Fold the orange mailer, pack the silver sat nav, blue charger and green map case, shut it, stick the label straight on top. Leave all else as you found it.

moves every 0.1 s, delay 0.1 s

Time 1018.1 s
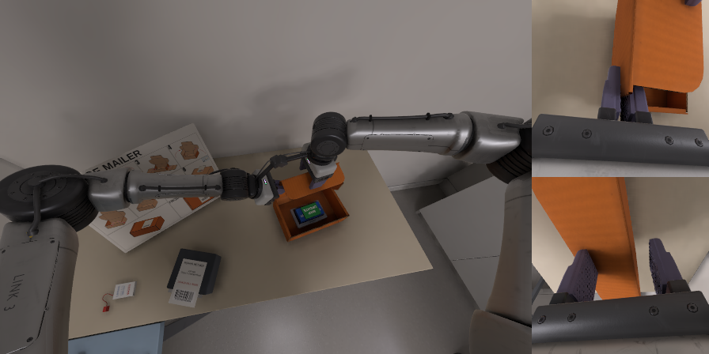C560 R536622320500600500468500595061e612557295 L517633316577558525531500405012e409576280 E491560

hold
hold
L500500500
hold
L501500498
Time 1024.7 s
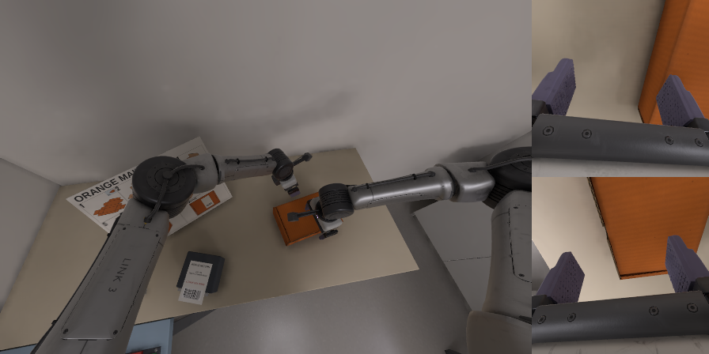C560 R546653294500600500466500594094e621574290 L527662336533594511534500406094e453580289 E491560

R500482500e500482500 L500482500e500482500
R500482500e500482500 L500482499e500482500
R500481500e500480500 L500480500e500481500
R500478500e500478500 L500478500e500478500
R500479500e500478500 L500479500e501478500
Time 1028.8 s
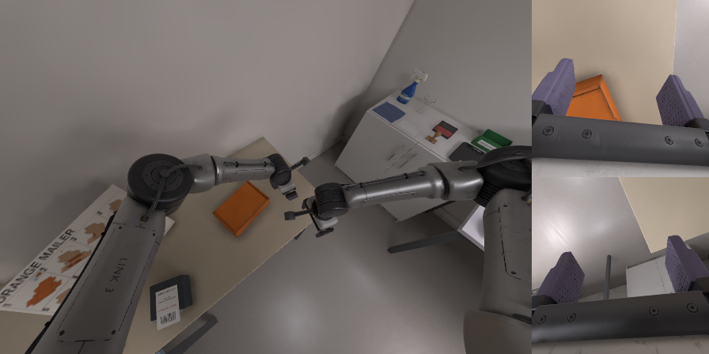C560 R542657298498600502462498593094e616576294 L523665331530594516534505406092e449576289 E491560

R466515533504493503500 L467508462510498506460e462496498
R465516535505492503460 L466508461511498506460e465501497
R465516535505492503460 L466509460511498507460
R464515535505492503460 L465508460511498507465
R464515538505493503460 L468508457510499506500e470517493
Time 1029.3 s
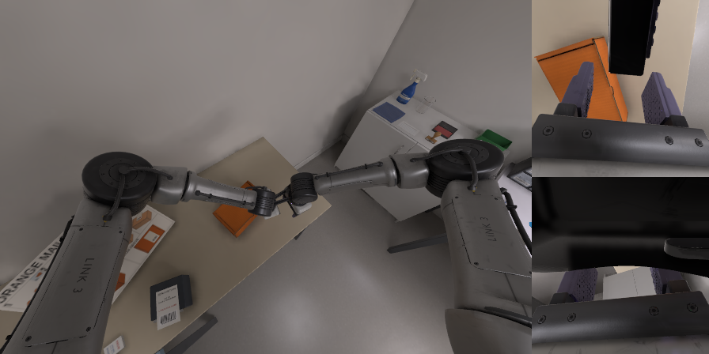C560 R523666316492599509450488586052e599582302 L505670310518592534536526410047e432577288 E491560

R464517535504493502460 L467507459511498507500e470524491
R463516535504493503460 L466508460511497507500e471528489
R464515535504492503466 L466508460511498507500e472532486
R465516535505492503500 L466509460511498507500e470540481
R464517534505492503500 L466508459511498507500e467547474
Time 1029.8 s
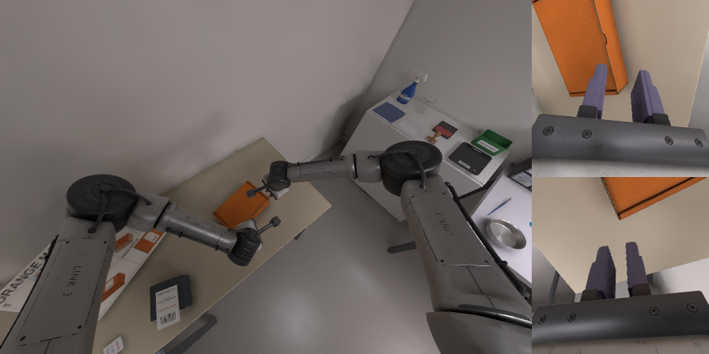C560 R504674334486598514439480577007e579589306 L487673289505585552535547419030e416592281 E491560

R464516535505492503500 L466507460511498506500e465551466
R465516535504492503500 L465508460511498507500e468547464
R466515533504493503500 L465509460511498507500e470544460
R469514531504493503500 L466508459511497507500e470543453
R476511524504495502500 L465508459511497507500e468541445
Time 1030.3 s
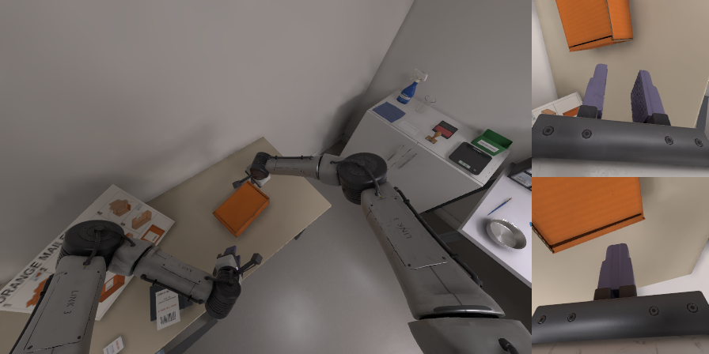C560 R486682352479596519431472566000e557600304 L470677267494573568532566432030e399616261 E491560

R484508516503497501500 L466508459511498507500e468536440
R493504508 L467508459511498507500e470530437
L467508459511498506500e472523435
L467509458511498506500e475516434
L468509458511498507500e478510433
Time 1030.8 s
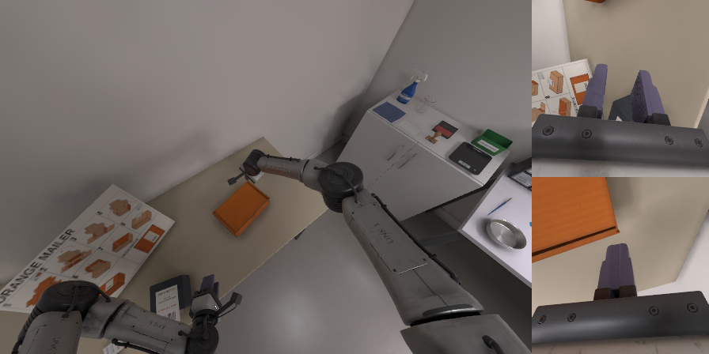C560 R482684356477595520429469564000e550603302 L452681246483558580525581447030e384630228 E491560

R500500500500499500500 L468509458511497507500e481505434
L468510458511497506500e484500437
R500500500 L469510458511498506500e487496441
L469509458511498507500e491494444
L469510458511498507500e494493448
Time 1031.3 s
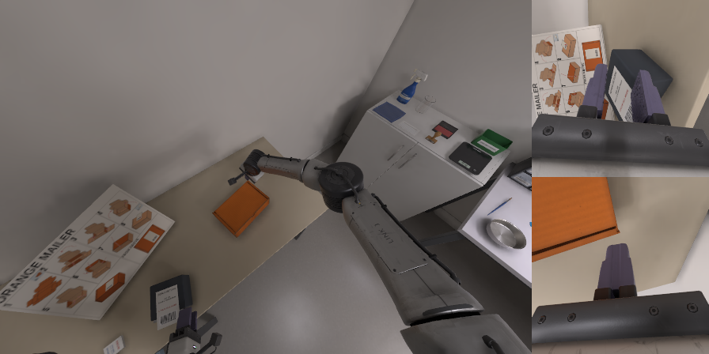C560 R482684356477595520429469563000e550603302 L436686223473539588517592465030e377630195 E491560

L470511460511498507500e498494454
L474516470510498506500e504499463
L480520481509498505500e509504472
L488520493507498504500e511508481
L494517500505498503500e510508487
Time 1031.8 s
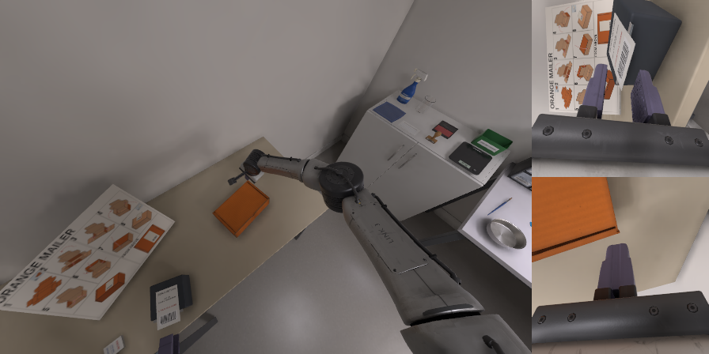C560 R482684356477595520429469563000e550603302 L423694210467520592507598482030e379630178 E491560

L498510503502499502500e506506493
hold
hold
L500500500
L500500501500500500486
L498500505
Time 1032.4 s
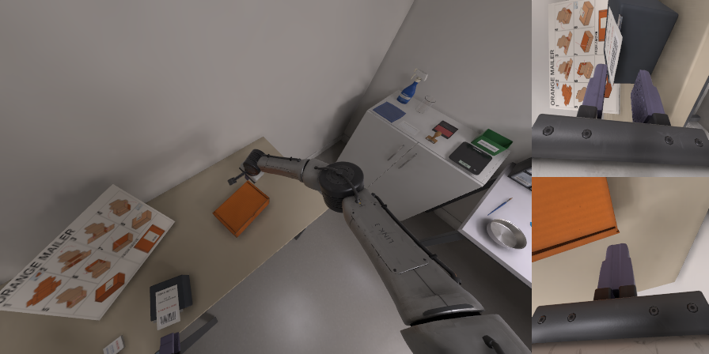C560 R482684356477595520429469563000e550603302 L423697210466517592506598484030e381631176 E491560

L495500510
L492500516
L490500519
L491500518
L493500513
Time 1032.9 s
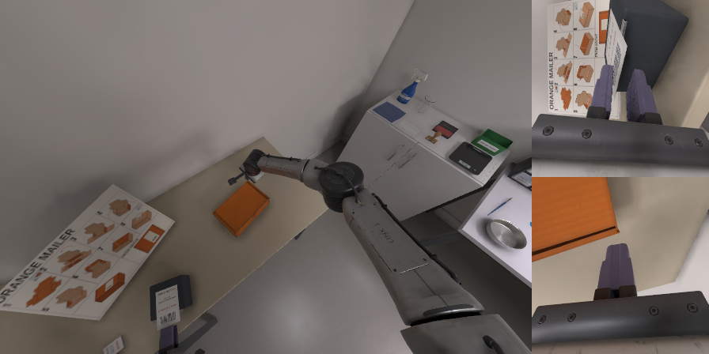C560 R482684356477595520429469563000e550603302 L419697217466517592506598484016e378630179 E491560

L497500507
hold
hold
L500500499500500500484
hold
L500500500
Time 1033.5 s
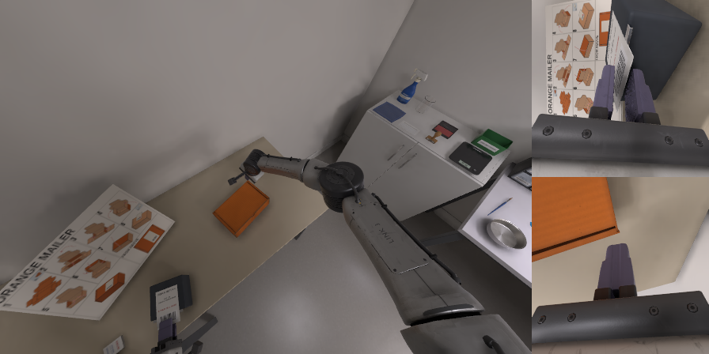C560 R482684356477595520429469563000e550603302 L418697220466517592506598484016e378629179 E491560

hold
hold
hold
L500502500
L501499499
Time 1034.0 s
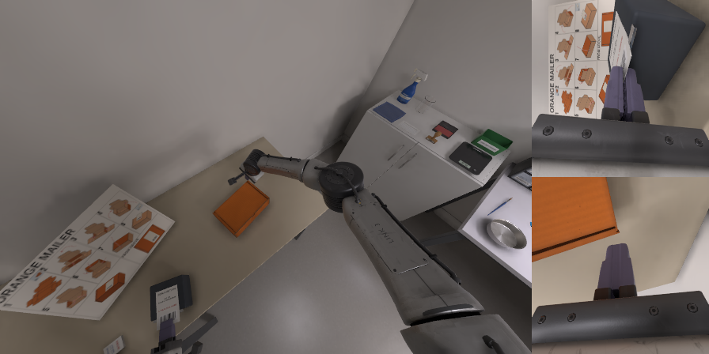C560 R482684356477595520429469563000e550603302 L418696220466516593505599485001e378629179 E491560

L501493497
L502482494
L504473491499499499500
L505467495500498500500
L508467502500497500500
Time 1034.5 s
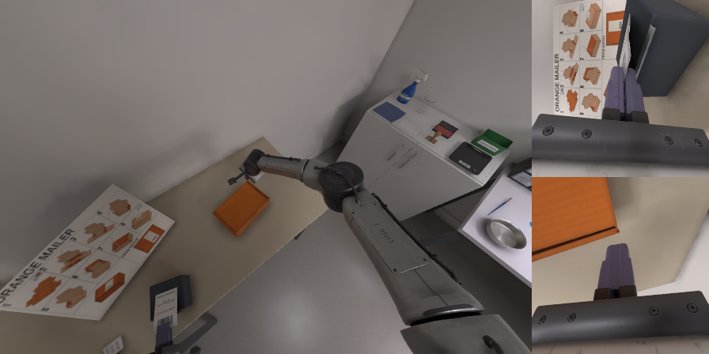C560 R482684356477595520429469563000e550603302 L419687218465517592506598484000e374624177 E491560

L513474515500496500500e499500506
L519484528500495500500e507512507
L524493540500494500500e515522506
L525498545500494500500
L526500547501494500500
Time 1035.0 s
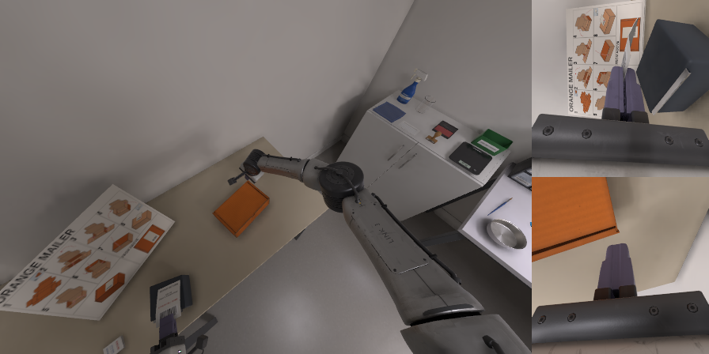C560 R482684356477595520429469563000e550603302 L428678230457518589508598484000e379630181 E491560

L526500548501495500500
L526500547500495500500e530531514
L526500547500495500500e532530514
L526501546500494500500e534528521
L526500547500494500500e534526529
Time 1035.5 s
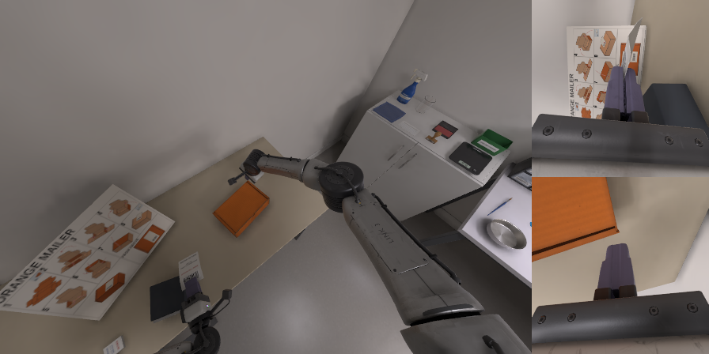C560 R482684356477595520429469563000e550603302 L441678255448517584509598485000e394647190 E491560

L526500547500495500500
L526500546500495500500
L526500546500495500500
L526500546500494500500
L526500546500494500500e539510537
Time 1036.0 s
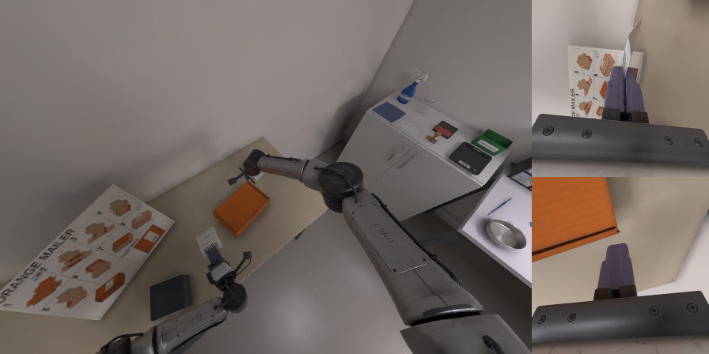C560 R482684356477595520429469563000e550603302 L455678279440517578510599486000e414657207 E491560

L526500547500495499500e539507539
L525500547500495499500e539504537
L526500546499495500500e542501536
L528501545499495500500e544497536
L528502544500495500500
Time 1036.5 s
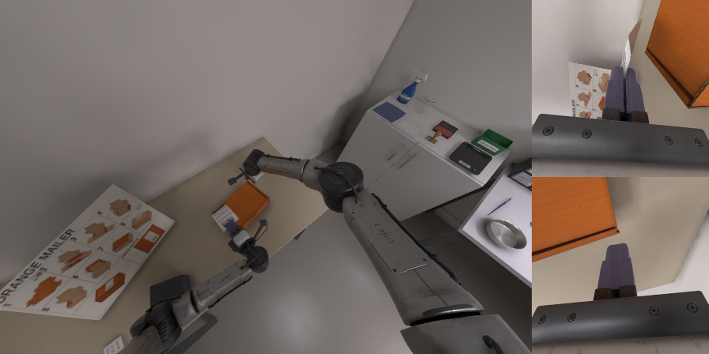C560 R482684356477595520429469563000e550603302 L468678304432517571512599487000e436659227 E491560

L529505541500495500500
L529507536500495499500
L523506527500497499500
L515505517500498500500
L506503507
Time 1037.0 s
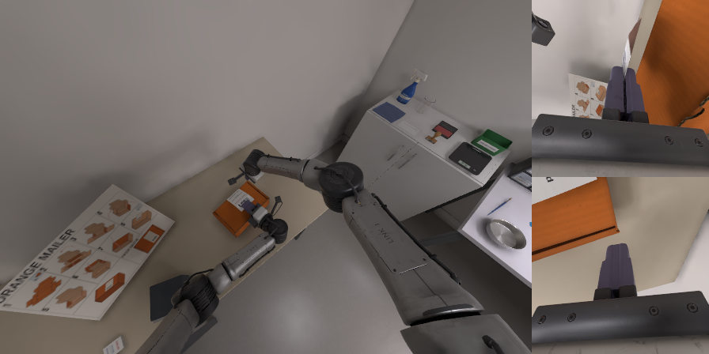C560 R482684356477595520429469563000e550603302 L482681323426517566513599489000e457653240 E491560

L503501502
hold
hold
R497501497 L500504499
R493503492 L500508499
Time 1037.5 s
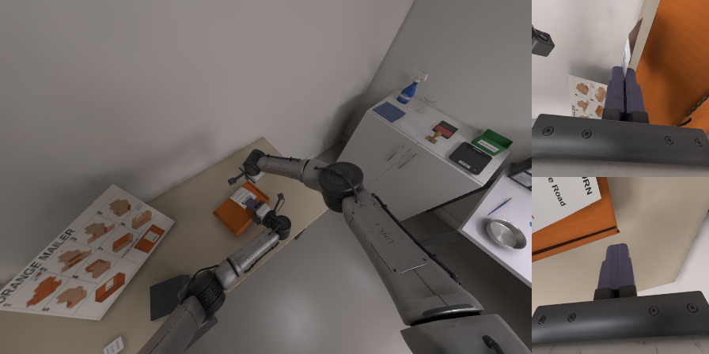C560 R482684356477595520429469563000e550603302 L483681324426517565513599489000e458653241 E491560

R486506485 L500513498
R482509480 L500516498
R478511477 L501516497
R479512476 L502514497
R480513477 L502511498
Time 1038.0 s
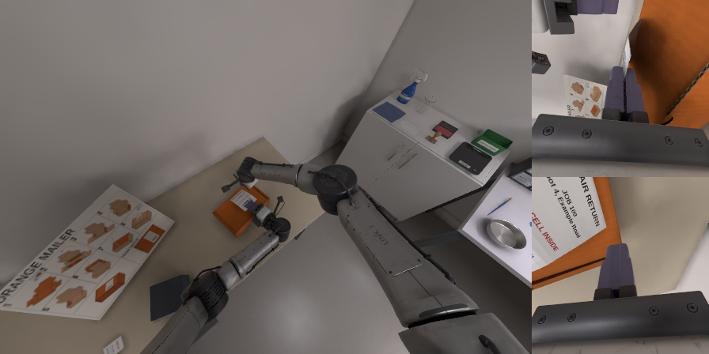C560 R474688347477595520429469563000e545605300 L483688323426517565513599489000e461653240 E491560

R482514480 L502510498
R486512485e487505494 L502508498
R491509490 L501506499
R496507496 L501503500
R499508499
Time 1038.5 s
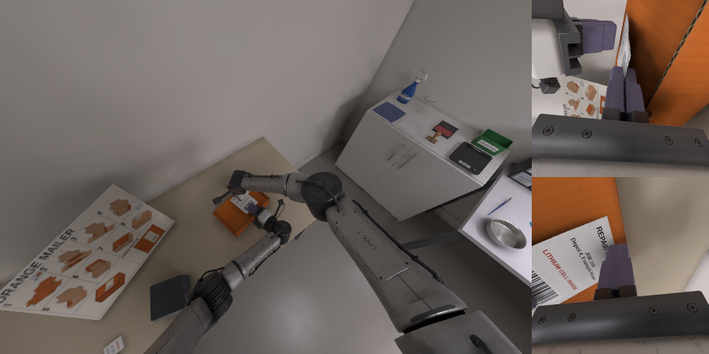C560 R466694338477595520429469563000e539608297 L484693322426517565513599489000e464653240 E491560

R500508500
R500507500
R500504500
hold
hold
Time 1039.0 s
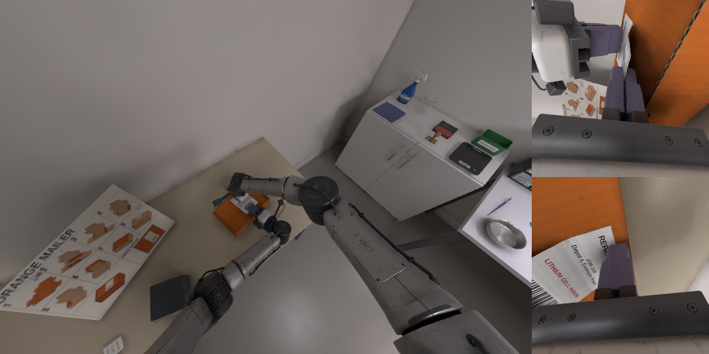C560 R466696338477595520429469563000e538610296 L484693322426517565513599489000e464653240 E491560

L501499499500500500513
L501498499
L501498499
L502498499
L504498496
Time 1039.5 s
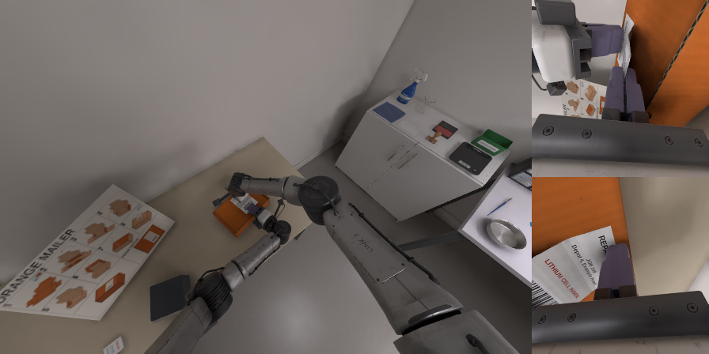C560 R466696338477595520429469563000e538610296 L484692322426517565513599489009e463653240 E491560

L507498493
L511498486
L513497481
L506492474
R501502499 L495487469
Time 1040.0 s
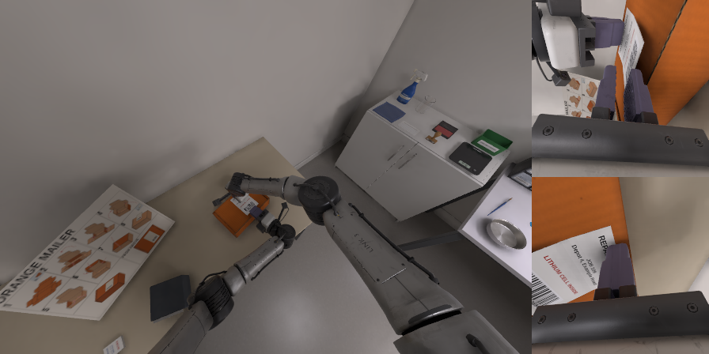C560 R466696338477595520429469563000e538610296 L489691316426517565513599489013e463655235 E491560

R501497498 L483483464500500500500
R503491497499500499500 L475480464e466516460
R508491493495500494500 L468479466500500500500e472516449
R514495489490500489500 L463480468500500501540e472512449
R516500486488500486500 L460482470500500501540
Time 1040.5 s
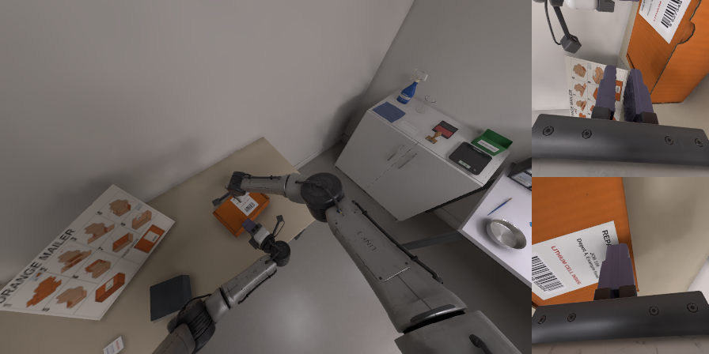C560 R469694336482597516427476564000e540607297 L478681298427518566514598488013e447663214 E491560

R515500486488500487500 L458483472501500501540
R515504486492500492500 L459485473501499500540e465500466
R514508487 L463488474500499500538e474499463
R511512491499500499500 L474493479e481498471
R503511497 L482495486
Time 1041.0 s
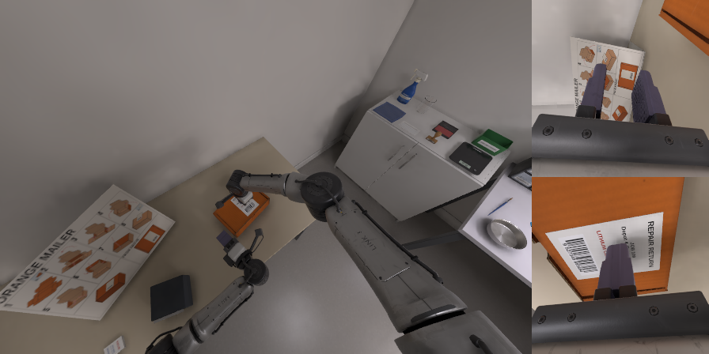C560 R476696329497600502425496566000e541608297 L458674283427518565514598488041e431663197 E491560

R499507501 L490497494501500501500
R500502500
R501497499
R504492497
R513490490
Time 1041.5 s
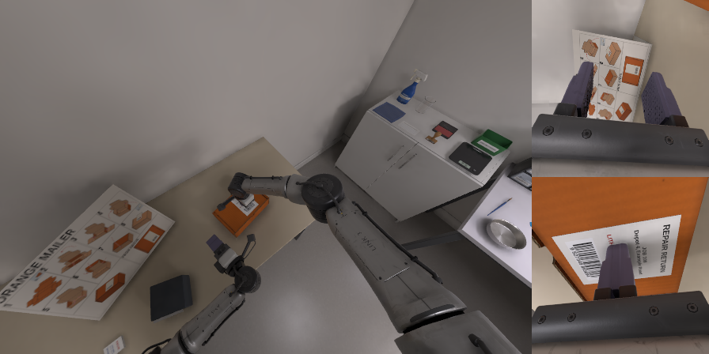C560 R477697329497600502425497566000e542608298 L455673281426517566513599489056e429663195 E491560

R522494482e529486513
R522501481
R515506486
R507510493 L499500500
R503511498
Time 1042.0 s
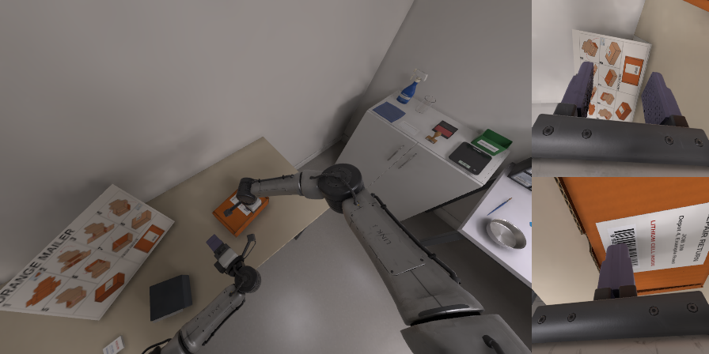C560 R485696321497600502425496566000e552605301 L455672281426517566513599489056e429663195 E491560

R500507500
hold
hold
R500499500
R500493501500500500540
R503484506500500500540
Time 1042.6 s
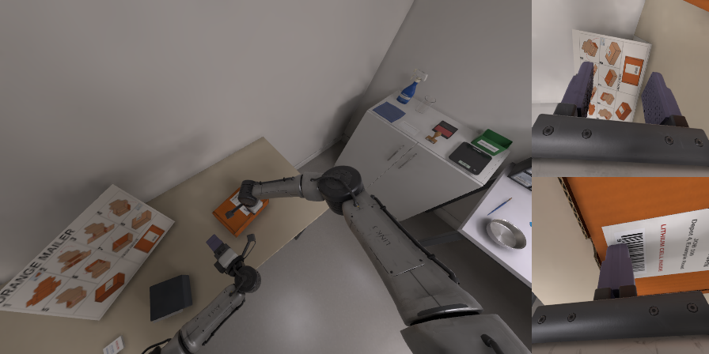C560 R486697321497600502425497566000e552605301 L455673281426517565513599489056e429663195 E491560

R508478513500500500540
R515478525500500500540
R522482534500500500540
R526485541500500500540e513489504
R528486544500500500539
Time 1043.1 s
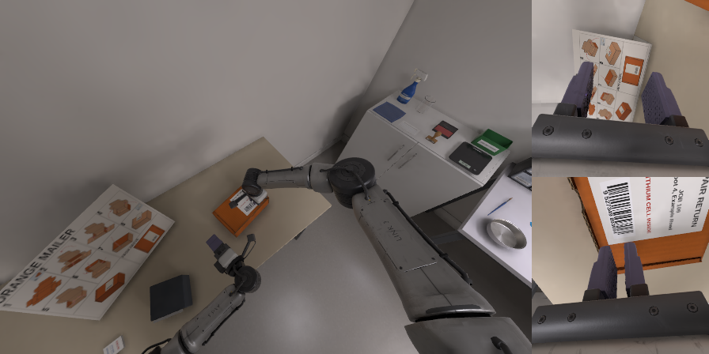C560 R493687333497600502425497566022e559599304 L455673281426517566513599489056e429663195 E491560

R526486543
R525488539
R519490530
R512494519
R506497509
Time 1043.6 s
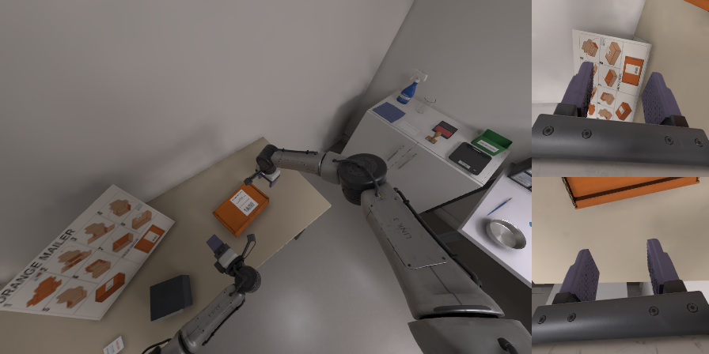C560 R505682352497600502425497566056e562598305 L455673281426517566513599489056e429663195 E491560

hold
hold
hold
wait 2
R499500500
hold
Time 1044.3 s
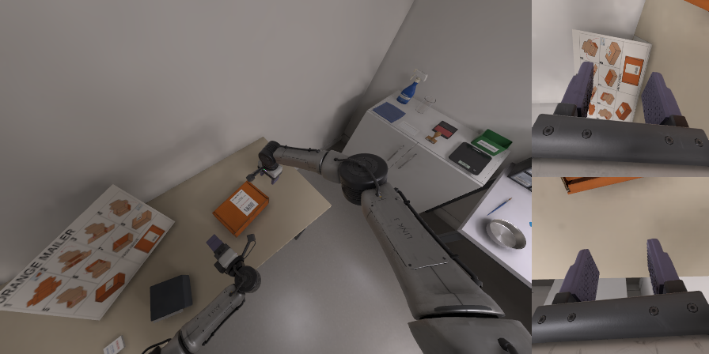C560 R506681353497600502425497566056e562598305 L455673281426517565513599489056e429663195 E491560

hold
hold
hold
hold
hold
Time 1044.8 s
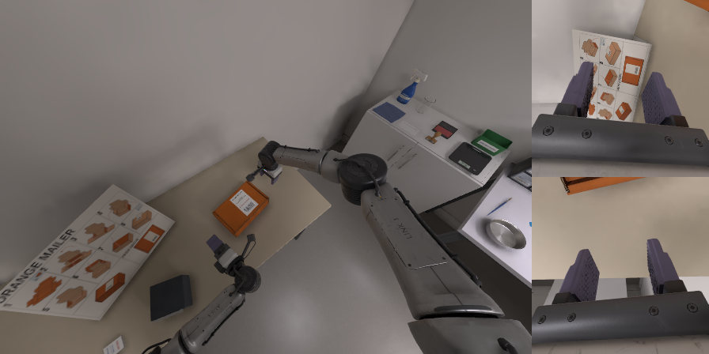C560 R506681353497600502425497566056e562598305 L455673281426517565513599489056e429663195 E491560

hold
hold
hold
hold
hold
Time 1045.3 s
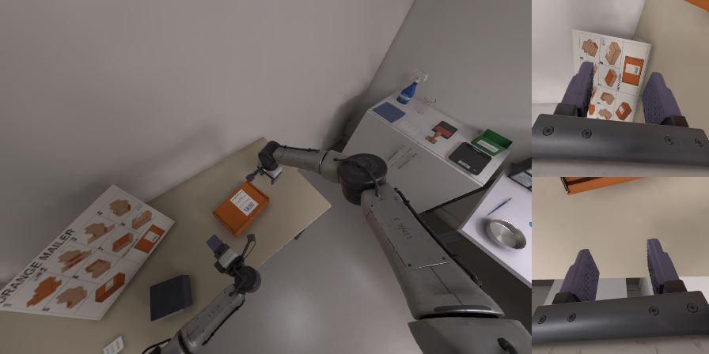C560 R506681353497600502425497566056e562598305 L455673281426517565513599489056e429663195 E491560

done
